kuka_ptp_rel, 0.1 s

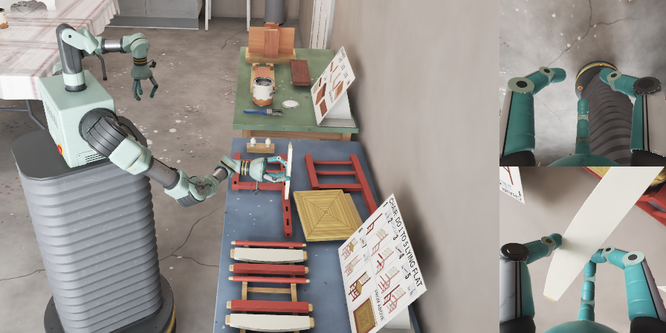R joints 40 10 -50 61 -29 -90 33, 705 -268 148, 76 -65 0, 65 76 1, 33, tips 0 -38 147, 7 16 139, -7 16 139. L joints 90 77 -86 111 -127 116 -35, 402 440 253, 0 1 -100, 86 -50 0, 53, tips 0 34 147, 30 -17 146, -30 -17 146. Torso joints 365. Base. Camera -293 -1542 1244, 45 70 -56, 85 -53 2

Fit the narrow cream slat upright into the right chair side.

R: PTP_REL {A1 0.03, A2 -0.02, A3 -0.01, A4 -0.10, A5 -0.01, A6 0.06, A7 0.03}
R: GRIP(18.7)
L: PTP_REL {A1 0.00, A2 -0.05, A3 -0.01, A4 -0.05, A5 -0.01, A6 0.01, A7 0.00}
L: GRIP(53.3)
